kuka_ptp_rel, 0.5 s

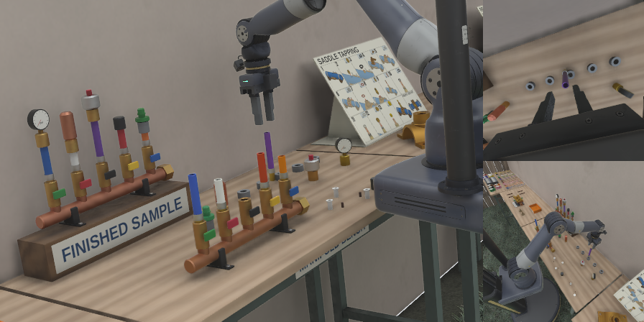R joints -6 52 58 0 72 -8, 629 62 170, -1 0 -100, 25 -97 -1, 38. Torso joints 507. Base. Camera -971 1297 562, 79 -57 -24, -60 -79 -13

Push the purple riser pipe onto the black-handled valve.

PTP_REL {A1 0.52, A2 1.16, A3 -0.05, A4 0.00, A5 -1.10, A6 -0.52}
